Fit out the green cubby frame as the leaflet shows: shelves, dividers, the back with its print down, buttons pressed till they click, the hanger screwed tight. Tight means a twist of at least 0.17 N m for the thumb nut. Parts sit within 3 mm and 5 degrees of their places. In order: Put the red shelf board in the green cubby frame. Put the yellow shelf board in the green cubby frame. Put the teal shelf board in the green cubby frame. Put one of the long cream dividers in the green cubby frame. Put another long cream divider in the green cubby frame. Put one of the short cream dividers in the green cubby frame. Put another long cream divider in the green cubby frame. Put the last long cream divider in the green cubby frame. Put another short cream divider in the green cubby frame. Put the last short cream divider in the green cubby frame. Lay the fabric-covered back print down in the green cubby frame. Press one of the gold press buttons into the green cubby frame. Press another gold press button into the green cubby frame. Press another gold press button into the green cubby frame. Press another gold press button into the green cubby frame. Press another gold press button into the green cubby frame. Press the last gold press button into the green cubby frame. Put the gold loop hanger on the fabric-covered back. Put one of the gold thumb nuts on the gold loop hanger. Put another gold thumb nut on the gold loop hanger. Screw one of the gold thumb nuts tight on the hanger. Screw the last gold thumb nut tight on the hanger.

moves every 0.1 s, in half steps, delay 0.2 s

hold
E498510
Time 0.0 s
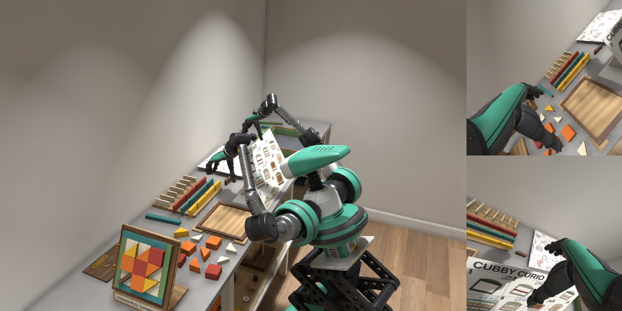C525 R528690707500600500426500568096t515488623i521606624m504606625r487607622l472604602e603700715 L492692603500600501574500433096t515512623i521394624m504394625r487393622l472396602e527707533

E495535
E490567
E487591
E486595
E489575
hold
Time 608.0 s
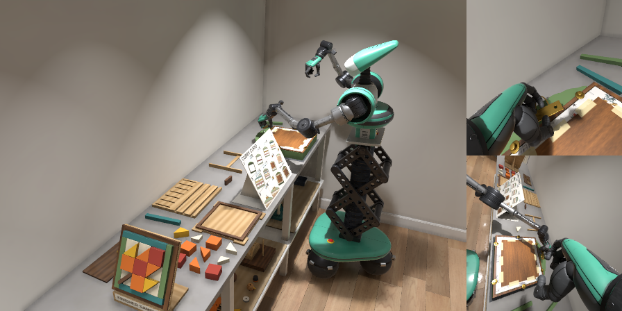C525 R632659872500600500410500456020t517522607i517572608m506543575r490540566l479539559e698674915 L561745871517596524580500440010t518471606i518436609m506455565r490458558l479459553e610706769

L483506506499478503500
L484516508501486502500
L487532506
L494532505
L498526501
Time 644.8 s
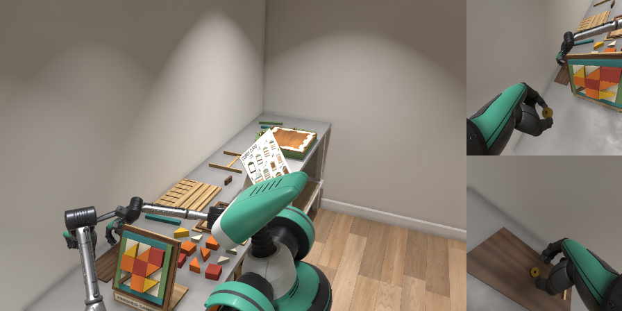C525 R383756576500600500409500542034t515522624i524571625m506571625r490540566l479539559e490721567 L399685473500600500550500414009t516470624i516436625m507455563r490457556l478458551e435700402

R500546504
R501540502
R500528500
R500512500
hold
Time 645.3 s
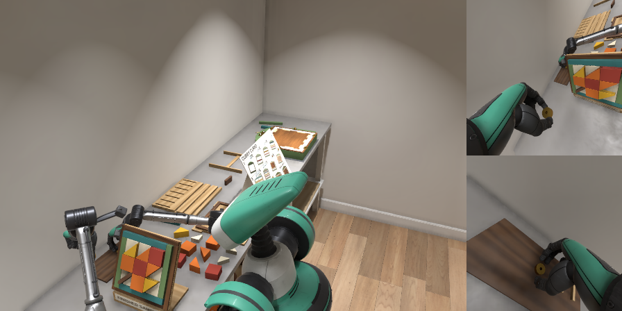C525 R383766578500600501409500542034t515522624i524571625m506571625r490540566l479539559e491725566 L399685473500600500550500414009t516470624i516436625m507455563r490457556l478458551e435700402

hold
Rt500505500i500496500m500496500
hold
Rt500505500i500496500m500496500
Rt500505500i500496500m500496500
R500502500t500505500i500496500m500496500 Lt502489497i501510497
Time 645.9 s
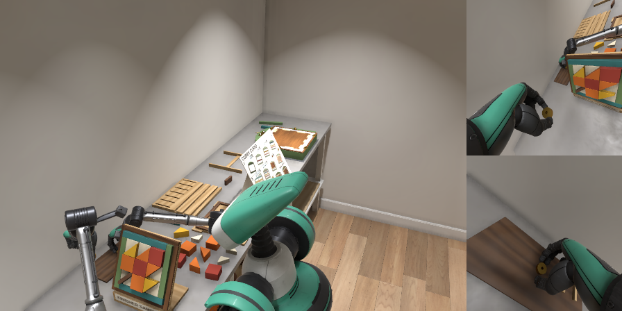C525 R383767578500600501409500542029t515524624i524568625m506568625r490540566l479539559e490725566 L399685472500600500550500414009t516470624i516436625m507455563r490457556l478458551e435700402

Rt500505500i500495500m500496500
Rt500506500i500495500m500496500
Rt500504500i501500500m500496500
Rt500503499i500499500m500499500
Rt501508498i499497499m500499499r500500499
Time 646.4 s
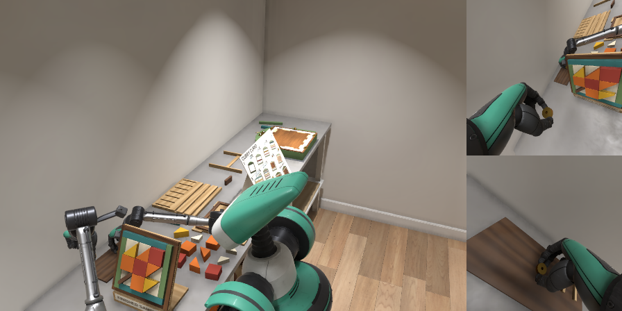C525 R383767577500600501409500542020t515528625i524563626m506563625r490540566l479539559e491725566 L399685472500600500550500414009t517469624i516436625m507455563r490457556l478458551e435700402

Rt501512496i499494498m500497498r500500497l500500497
Rt501514496i499493498m500495498l501500497
Rr500500497
Rr500500497l501501498
Rl501500498
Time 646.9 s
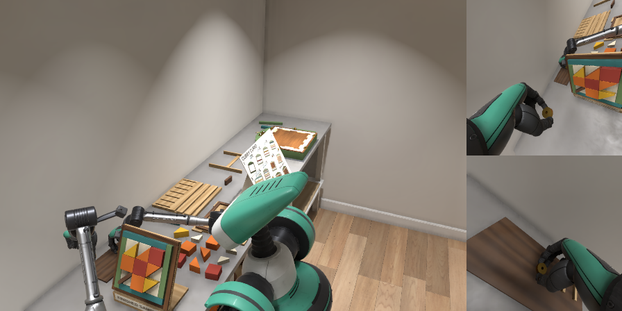C525 R383767577500600501409500542017t515530624i524562625m506562625r490540564l479539557e491725566 L399685472500600500550500414009t517469624i516436625m507455563r490457556l478458551e435700402

Rr500500497l500500498
Rl500500498
R500500500r500501497l500500498 Lt500490497
R500494500
R501484502r500501498l500501498
R502460504
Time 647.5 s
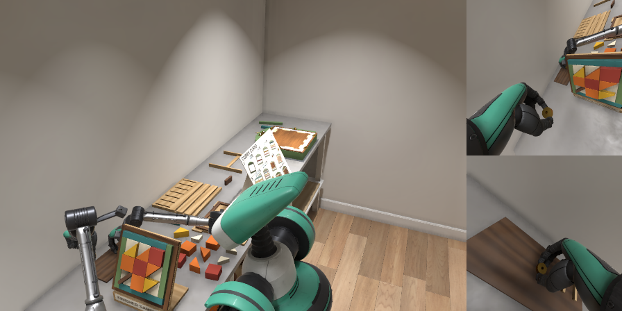C525 R383767577500600501409500542017t515530624i524562626m507562625r490540559l479540553e491725566 L399685472500600500550500414009t516469624i516436625m507455563r490457556l478458551e435700402

R507442505e503472514
R521430516t502512497r500501499l500501499e515474531
R539432530
R557440548
R567448561r499501499
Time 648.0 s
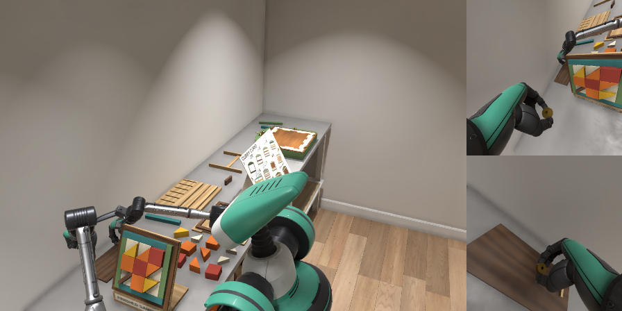C525 R386755580499600501409499542017t515530624i524562626m507562625r490541557l478541551e492721569 L399685472500600500550500414009t516470624i516436625m507455563r490457556l478458551e435700402

R574452566
R578452564
R577452554
R579454539
R584456513e562494541
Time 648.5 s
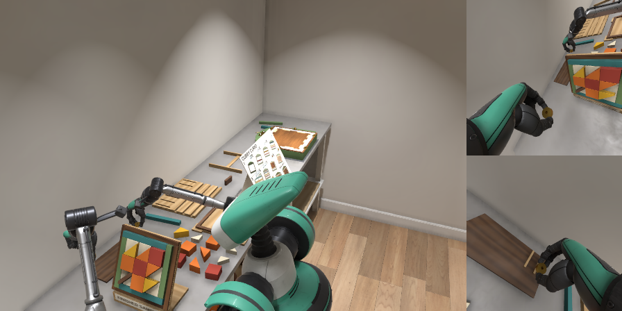C525 R403742595499600501410499543017t515530624i524562626m507562625r489542556l478542551e505721584 L399685473500600500550500414009t516469624i516436625m507455563r490457556l478458551e435700402

R588456489e565494537
R591458467e562496532
R592460455498500496500e560496527
R592462451
R592460451
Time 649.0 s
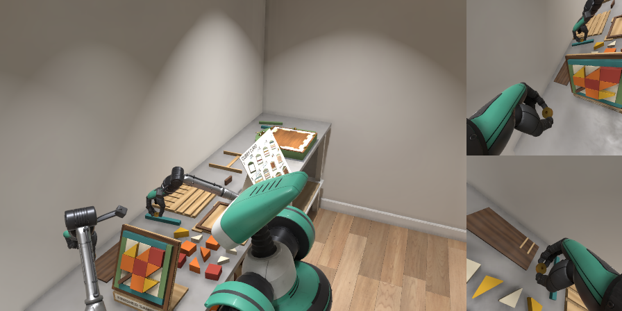C525 R425731594499600501410498543017t515530624i524562626m507562625r489542556l478542551e521721594 L399685473500600500550500414009t516469624i516436625m507455563r490457556l478458551e435700402

R589462455
R580464459
R560472469
R541482478
R519492489
